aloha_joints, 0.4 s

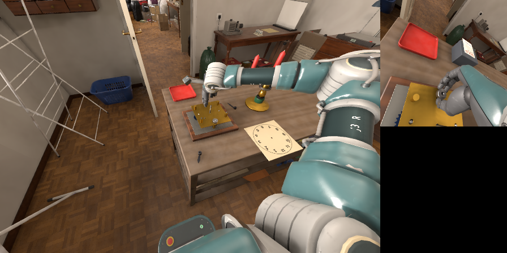R joints 114 59 -123 107 -118 65 -101, 579 -279 931, -2 0 -100, 92 -39 -2, 17, tips 14 30 124, 24 62 125, 6 63 125, -10 42 56, -22 41 51. Torso joints 636. Base. Head -20 50. Camera 126 -31 1353, 60 -22 -77, -34 -94 0
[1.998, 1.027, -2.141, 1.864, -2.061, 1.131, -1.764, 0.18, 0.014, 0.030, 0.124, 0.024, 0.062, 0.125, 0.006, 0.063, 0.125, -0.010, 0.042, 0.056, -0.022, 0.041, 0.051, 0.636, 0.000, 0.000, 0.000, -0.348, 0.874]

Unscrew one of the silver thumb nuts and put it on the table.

[1.989, 1.132, -2.125, 1.818, -1.863, 0.843, -2.411, 0.02, 0.016, 0.041, 0.121, 0.023, 0.057, 0.123, 0.006, 0.056, 0.123, -0.011, 0.042, 0.056, -0.022, 0.042, 0.050, 0.636, 0.000, 0.000, 0.000, -0.347, 0.873]
